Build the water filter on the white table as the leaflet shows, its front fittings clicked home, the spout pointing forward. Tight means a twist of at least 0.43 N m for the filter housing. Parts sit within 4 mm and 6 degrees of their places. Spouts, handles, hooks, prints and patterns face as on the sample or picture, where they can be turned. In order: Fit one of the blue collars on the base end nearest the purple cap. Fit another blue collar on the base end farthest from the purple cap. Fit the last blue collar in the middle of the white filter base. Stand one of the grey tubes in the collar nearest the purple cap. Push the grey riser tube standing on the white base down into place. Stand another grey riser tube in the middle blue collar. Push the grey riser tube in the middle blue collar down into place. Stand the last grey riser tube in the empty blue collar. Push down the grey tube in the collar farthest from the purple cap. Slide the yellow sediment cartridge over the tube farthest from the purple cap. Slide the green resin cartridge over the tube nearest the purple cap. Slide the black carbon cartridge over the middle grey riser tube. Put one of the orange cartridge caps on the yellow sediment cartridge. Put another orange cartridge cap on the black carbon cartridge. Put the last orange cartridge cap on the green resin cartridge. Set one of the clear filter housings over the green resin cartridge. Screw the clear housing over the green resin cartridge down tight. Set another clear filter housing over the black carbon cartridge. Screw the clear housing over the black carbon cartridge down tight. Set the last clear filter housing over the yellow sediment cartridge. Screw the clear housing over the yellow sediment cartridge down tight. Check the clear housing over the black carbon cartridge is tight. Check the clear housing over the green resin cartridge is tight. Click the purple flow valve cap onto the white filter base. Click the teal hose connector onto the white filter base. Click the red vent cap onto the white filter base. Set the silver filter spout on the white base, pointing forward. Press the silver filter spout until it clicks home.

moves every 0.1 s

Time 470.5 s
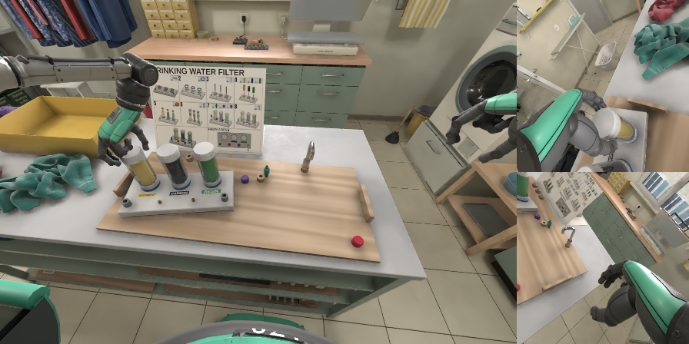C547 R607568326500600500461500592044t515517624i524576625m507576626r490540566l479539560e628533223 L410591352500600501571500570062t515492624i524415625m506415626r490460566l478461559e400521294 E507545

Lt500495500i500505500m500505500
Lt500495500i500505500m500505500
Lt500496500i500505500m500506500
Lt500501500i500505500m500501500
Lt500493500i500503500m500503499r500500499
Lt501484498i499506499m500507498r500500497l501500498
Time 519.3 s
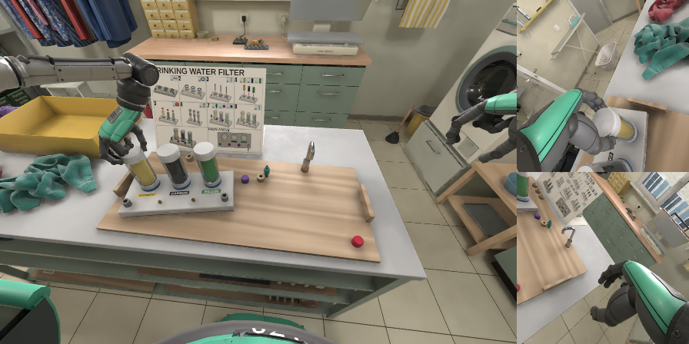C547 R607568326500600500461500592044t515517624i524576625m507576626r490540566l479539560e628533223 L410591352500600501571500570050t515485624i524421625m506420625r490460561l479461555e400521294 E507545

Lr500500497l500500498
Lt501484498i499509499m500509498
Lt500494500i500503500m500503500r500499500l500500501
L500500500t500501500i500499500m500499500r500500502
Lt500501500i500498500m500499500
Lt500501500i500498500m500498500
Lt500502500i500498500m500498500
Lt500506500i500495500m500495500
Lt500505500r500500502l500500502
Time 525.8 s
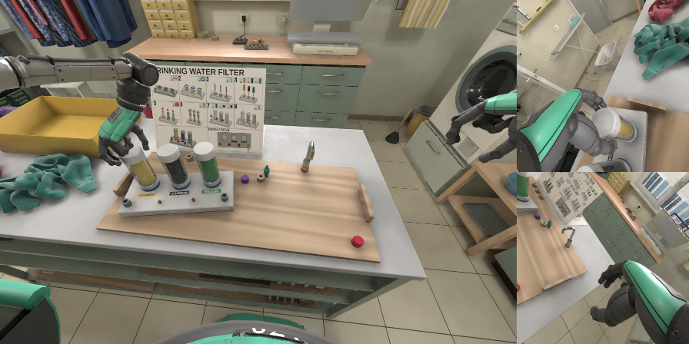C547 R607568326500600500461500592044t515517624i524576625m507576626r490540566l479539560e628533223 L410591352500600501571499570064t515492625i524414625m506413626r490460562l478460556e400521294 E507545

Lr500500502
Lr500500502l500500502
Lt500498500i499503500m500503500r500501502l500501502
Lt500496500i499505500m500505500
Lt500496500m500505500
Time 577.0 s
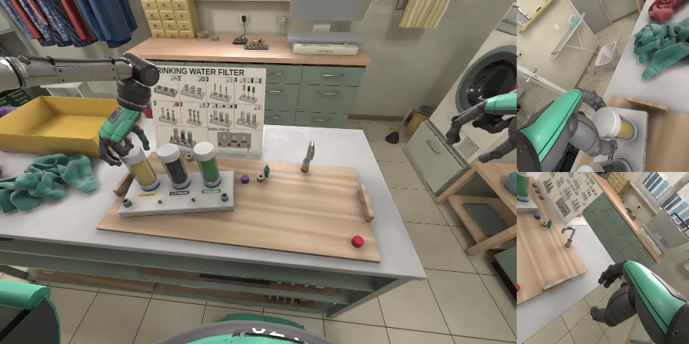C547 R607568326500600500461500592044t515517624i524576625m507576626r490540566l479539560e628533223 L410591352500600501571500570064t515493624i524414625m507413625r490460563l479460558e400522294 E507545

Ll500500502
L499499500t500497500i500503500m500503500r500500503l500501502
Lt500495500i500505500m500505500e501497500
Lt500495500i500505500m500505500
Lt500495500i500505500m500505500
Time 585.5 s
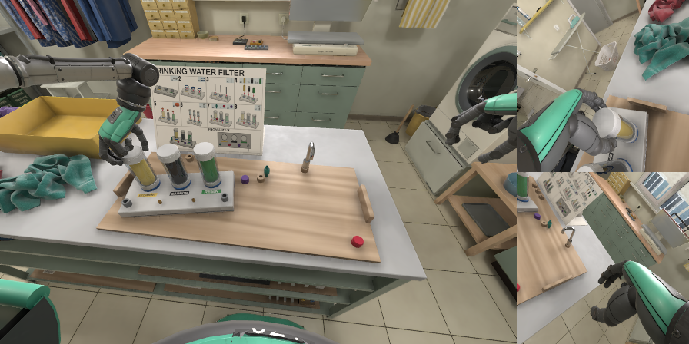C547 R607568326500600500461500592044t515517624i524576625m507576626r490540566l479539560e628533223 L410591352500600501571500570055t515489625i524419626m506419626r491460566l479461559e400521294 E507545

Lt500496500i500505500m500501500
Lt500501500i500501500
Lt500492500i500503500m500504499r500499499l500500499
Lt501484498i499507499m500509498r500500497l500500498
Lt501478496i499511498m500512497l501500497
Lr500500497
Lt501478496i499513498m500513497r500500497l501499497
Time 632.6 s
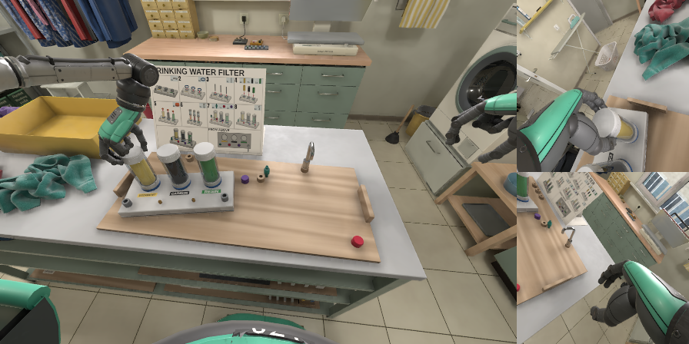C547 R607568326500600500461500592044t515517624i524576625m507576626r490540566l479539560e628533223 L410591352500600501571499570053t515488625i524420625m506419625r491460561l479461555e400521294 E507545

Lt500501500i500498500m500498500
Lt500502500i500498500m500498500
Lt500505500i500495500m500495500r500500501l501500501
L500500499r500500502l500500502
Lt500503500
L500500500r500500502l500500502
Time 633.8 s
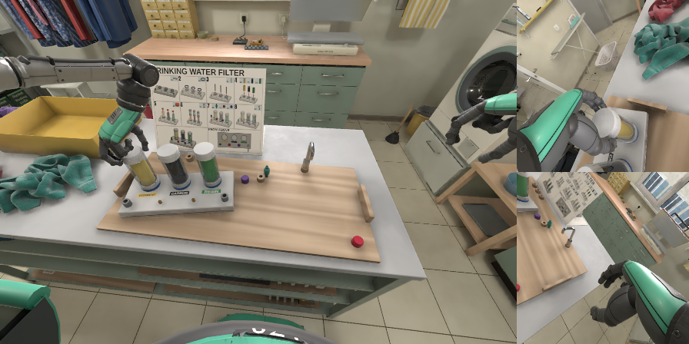C547 R607568326500600500461500592044t515517624i524576625m507576626r490540566l479539560e628533223 L410591352500600501571500570056t515489625i523418625m506418625r490460566l478461560e400521294 E507545

Lt500496500i500505500m500505500
Lt500496500i500501500m500505500
Li500502500m500502500
Lt501488499i499506500m500505499r500500498l501500498
Lt501479497i499510499m500509498r500500497
Lt501478496i499511498m500510497l501500497
Lt501477496i499513498m500512497r500500497
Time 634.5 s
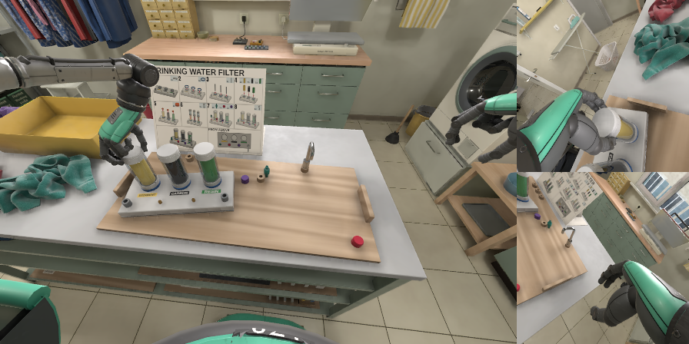C547 R607568326500600500461500592044t515517624i524576625m507576626r490540566l479539560e628533223 L410591352500600501571500570050t515486624i524421625m506421625r490460563l479461557e400521294 E507545

Lr500500497l501500497
hold
Lr500500497l500500498
Ll500500498
Lt501483498i499509499m500509498
Lt500494500i500503500m500503500r500500501l501500500
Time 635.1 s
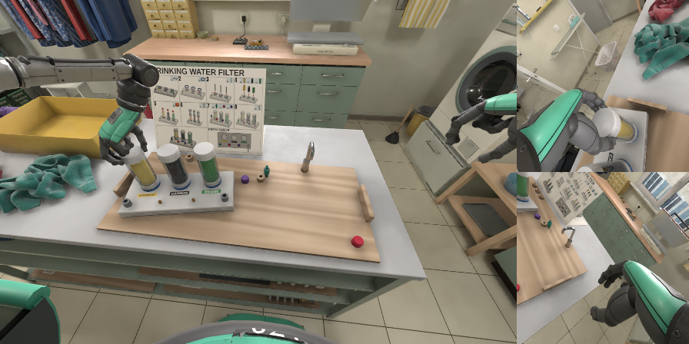C547 R607568326500600500461500592044t515517624i524576625m507576626r490540566l479539560e628533223 L410591352500600501571500570052t515487625i524421625m506420626r490460560l479461554e400521294 E507545

Lt500501500i500499500m500499500l501500501
Lt500501500i500499500m500499500
Lt500501500i500498500m500498500l500500501
Lt500502500i500498500m500498500
Lt500505500i500494500m500494500r500500501l500500501
Li500495500m500495500r500500502l500500502
Lt500503500r500499504l500501502
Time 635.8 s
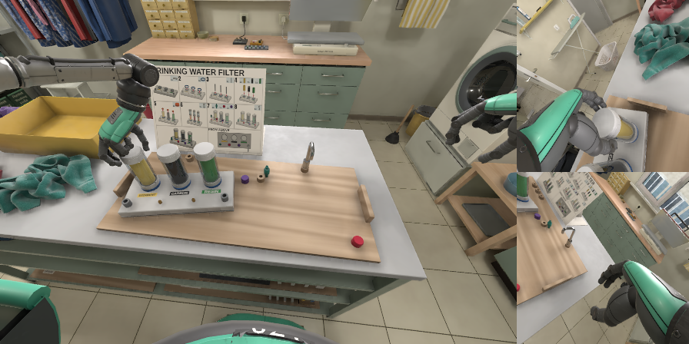C547 R607568326500600500461500592044t515517624i524576625m507576626r490540566l479539560e628533223 L410591352500600501571500570064t515493625i524414625m506414626r490460562l479461556e400521294 E507545

Ll500501502
Lm501500500r500500502l500500502
Lr500500502
Lt500498500i499503500m500503500l500500502
Lt500496500i499505500m500505500
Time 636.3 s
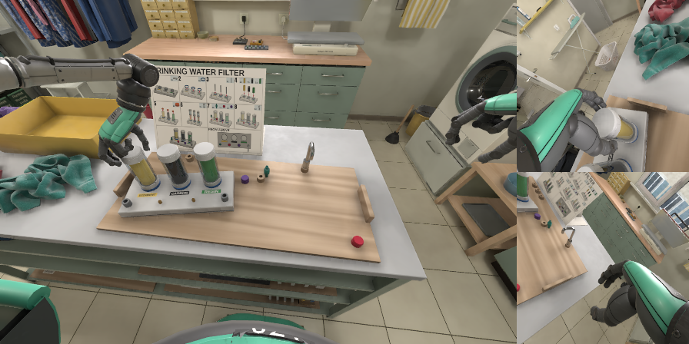C547 R607568326500600500461500592044t515517624i524576625m507576626r490540566l479539560e628533223 L410591352500600501571500570063t515492625i524415625m506415626r490460566l478461559e400521294 E507545

Lm500505500
Lt500496500i500505500m500505500
Lt500496500i500505500m500505500
Lt500496500i500505500m500502500
Lt500500499i500501500
Lt500492499i500503499m500504498r500500499l501499499
Lt501483498i499507499m500509498r500500497l501499497
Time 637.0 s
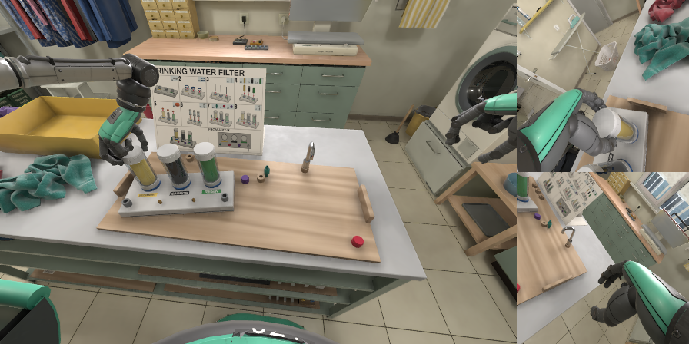C547 R607568326500600500461500592044t515517624i524576625m507576626r490540566l479539560e628533223 L410591352500600501571500570053t515488624i524420625m506420626r490460566l479461559e400521294 E507545

Lt501478497i499511499m500511497
Lr500500497
Lt501478496i499512498m500513497r500500497l500500498
Li499512498l500500498
Lr499500497l500500498
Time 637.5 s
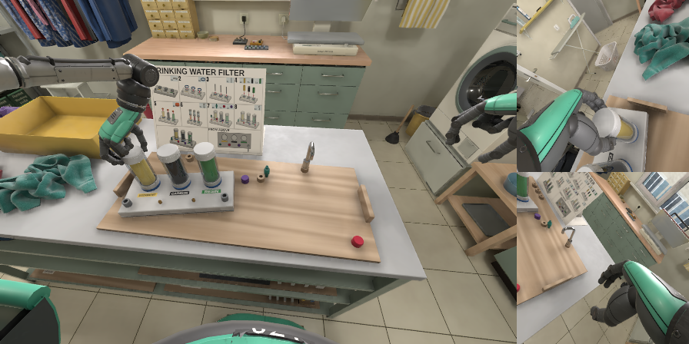C547 R607568326500600500461500592044t515517624i524576625m507576626r490540566l479539560e628533223 L410591352500600501571500570050t515486624i524421625m506421625r491460561l479460555e400521294 E507545

Lr499500497l500499498
Lt501483498i499509499m500509498r500500498
Lt500494500i500503500m500503500r500500501l501500500
Lt500501500i500499500m500499500r501500502l500501501
Lt500501500i500499500m500499500
Lt500502500i500498500m500498500l500500501
Lt500502500i500498500m500498500
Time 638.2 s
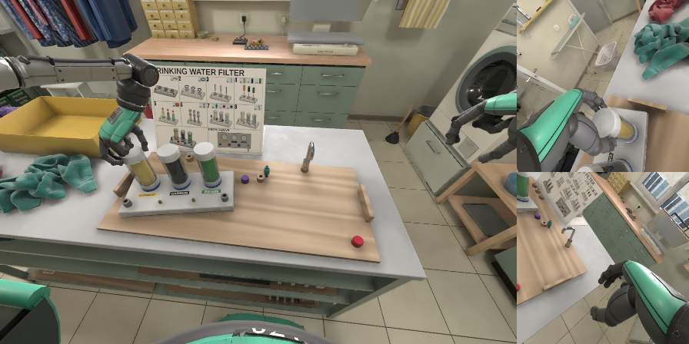C547 R607568326500600500461500592044t515517624i524576625m507576626r490540566l479539560e628533223 L410591352500600501571499570055t515489624i524419625m506418625r491460561l478460555e400521294 E507545

Lt500505500i500494500m500495500r500500501l500500501
Lt500504500r499500502l500500502
Li500497500l500501503
Lr499500502l501501503
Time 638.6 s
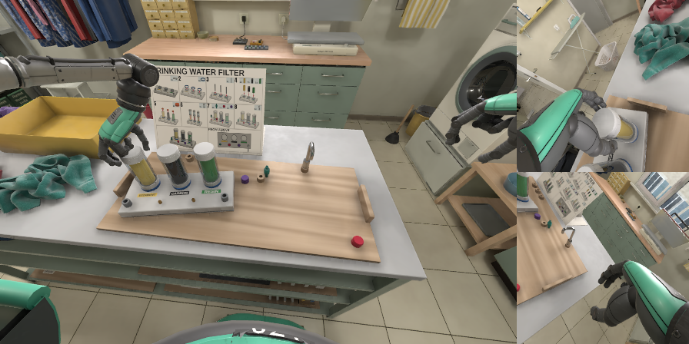C547 R607568326500600500461500592044t515517624i524576625m507576626r490540566l479539560e628533223 L410591352500600501571500570064t515493624i524414625m506414625r490460563l478461557e400521294 E507545

Lr500500502l500500502
Lr500500502l500500502
Lt500497500i500503500m500503500r500500502
L500499499t500495500i500505500m500505500
Li500505500m500505500
Lt500495500i500505500m500505500
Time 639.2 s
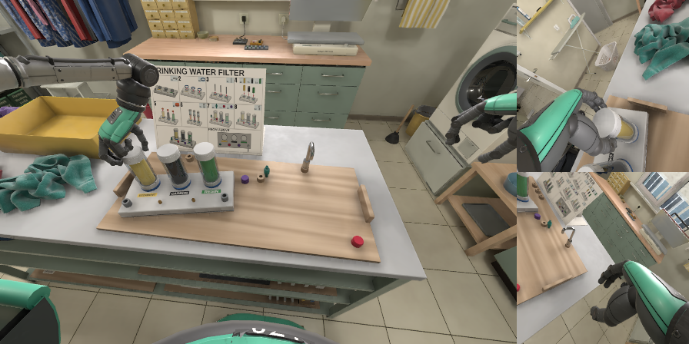C547 R607568326500600500461500592044t515517624i524576625m507576626r490540566l479539560e628533223 L410591351500600501571500570056t515489624i524419625m506419625r490460566l478461560e400521294 E507545

Lt500496500i500505500m500505500
Lt500501500i500505500m500505500
Lt500496500i499502500m500502500
Lt501486498i499505499m500505498r500500498l501499498
Lt501477497i499508499m500508498r500500497
Lt501477497i499510499m500509498l501499497
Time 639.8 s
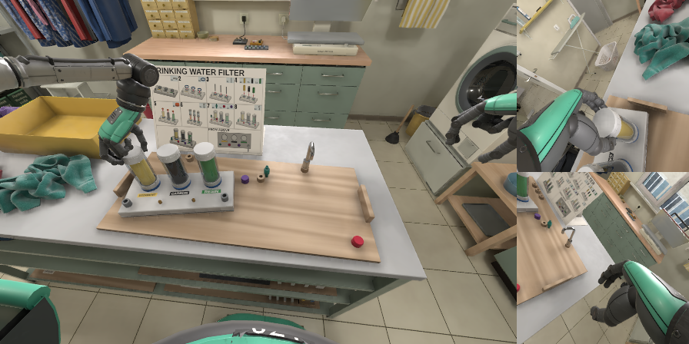C547 R607568326500600500461500592044t515517624i524576625m507576626r490540566l479539560e628533223 L410591351500600501571500570051t515487624i524421625m506421625r490460564l479460558e400521294 E507545

Lt501477496i499512498m500512497r500500497
Li499513498r500500497l500500498
Ll500500498
Lr500500497l500500498
hold
Lt501483498i499509499m500509498l500500499
Lt500494500i500503500m500503500r500500501
L500500500t500501500i500499500m500499500l500500501
Lt500501500i500499500m500499500
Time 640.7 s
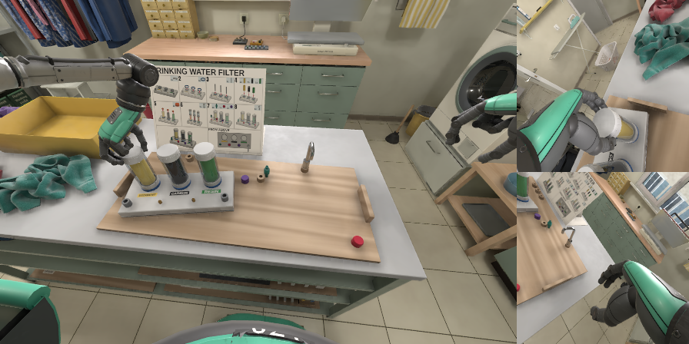C547 R607568326500600500461500592044t515517624i524576625m507576626r490540566l479539560e628533223 L410591351500600501571499570053t515488625i525420625m506420625r490460560l478460554e400521294 E507545

Lt500501500i500498500m500498500
Lt500502500i500498500m500498500
Lt500505500i500494500m500494500r500500501l500500501
Li499495500r500500502l501501502
Lt500503500r500499503l501501503
Lm500499500r500499503
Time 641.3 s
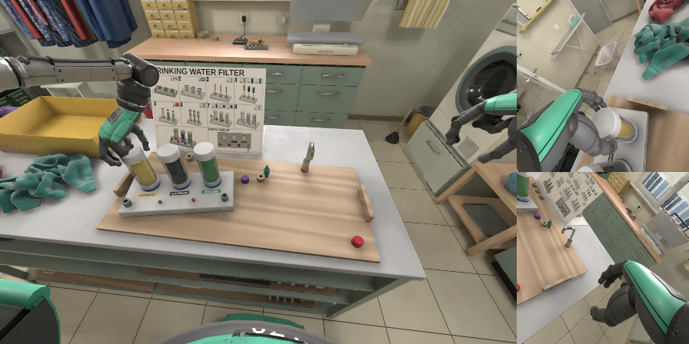C547 R607568326500600500461500592044t515517624i524576625m507576626r490540566l479539560e628533223 L410591351500600501571500570064t515493625i524414625m506414625r490460562l479461557e400521294 E507545

Lr500500502l500500502
Lt500499500r500500502l500500502
L500499500t500497500i500503500m500503500r500500502
Lt500495500i500505500m500505500
Li500505500m500505500
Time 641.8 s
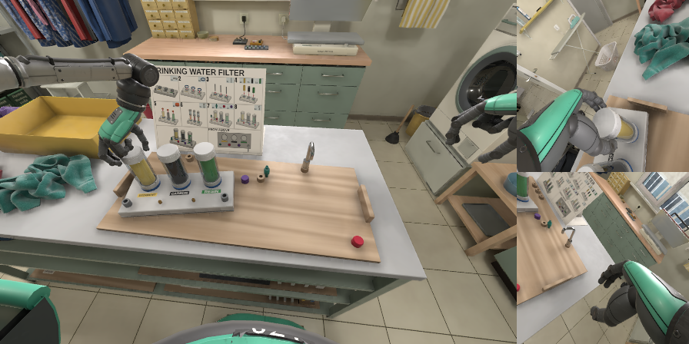C547 R607568326500600500461500592044t515517624i524576625m507576626r490540566l479539560e628533223 L410591352500600501571500570060t515491625i524416625m506416625r490459566l479461560e400521294 E507545

Lt500496500i500505500m500505500
Lt500496500i500505500m500505500
Lt500496500i500501500m500505500
Li500502500m500502500
Lt501487498i499506499m500505498r500500498l500500498
Lt501479497i499510499m500509498r500500497l501500497
Lt501479497i499510499m500510498
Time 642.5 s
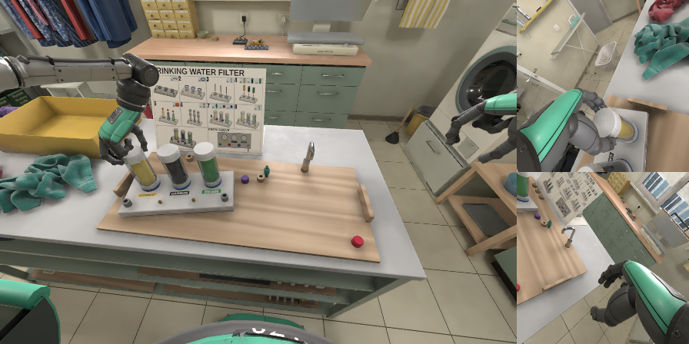C547 R607568326500600500461500592044t515517624i524576625m507576626r490540566l479539560e628533223 L410591352500600501571500570051t515487624i524420625m506421625r490459564l479461558e400521294 E507545

Lt501478496i499513498m500512497r500500497l501499497
Lr500500497
Ll500500498
Lr500500497l500500498
hold
Lt501483498i499509499m500509498
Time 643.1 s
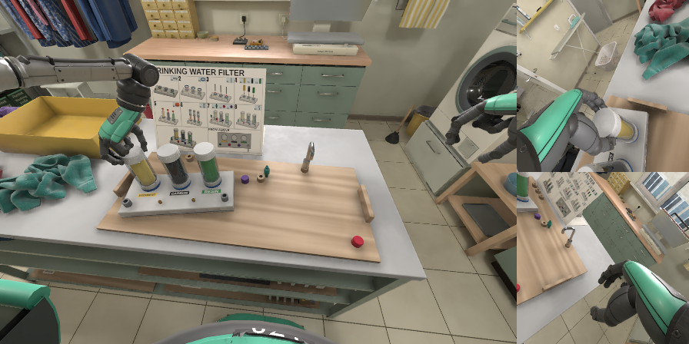C547 R607568326500600500461500592044t515517624i524576625m507576626r490540566l479539560e628533223 L410591351500600501571500570050t515486624i524421625m506421625r491459559l479460554e400521294 E507545

Lt500494500i500503500m500503500r500500501
L500500500t500501500i500499500m500499500l500500501
Lt500501500i500499500m500499500
Lt500502500i500498500m500498500
Lt500502500i500498500m500498500
Lt500505500i500494500m500494500r500500501l500500501
Lt500504500m500495500r500500502l501501502
Li499497500r500500504l500501504
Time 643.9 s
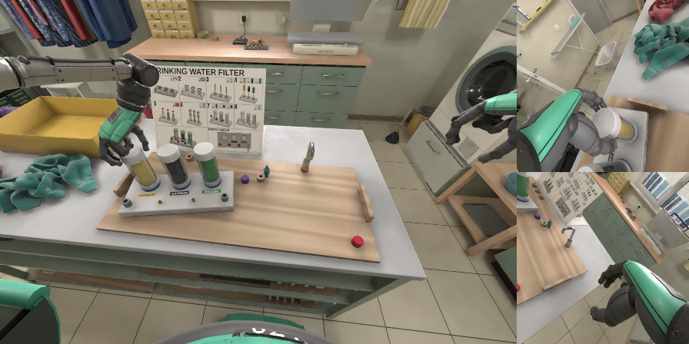C547 R607568326500600500461500592044t515517624i524576625m507576626r490540566l479539560e628533223 L410591352500600501571500570063t515492624i524414625m506415625r491460561l479460555e400521294 E507545

Lr499500504
Lr499500502
Lr500500502l500500502
Lt500497500i500503500m500503500
L500499500t500495500i500505500m500505500
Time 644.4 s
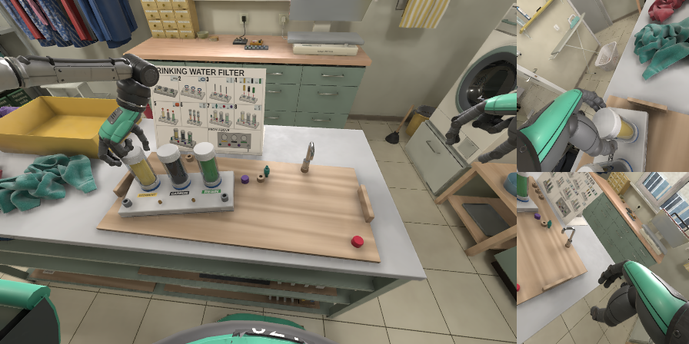C547 R607568326500600500461500592044t515517624i524576625m507576626r490540566l479539560e628533223 L410591352500600501571500570062t515492624i523415625m506415625r490460566l478461560e400521294 E507545

Li500505500
Lt500496500i500505500m500505500
Lt500496500i500505500m500505500
Lt500496500i501500500m500505500
Li500502500m500502500
Lt501488499i499506500m500505499r500500498l501499498
Lt501480497i499510499m500509498r500500497
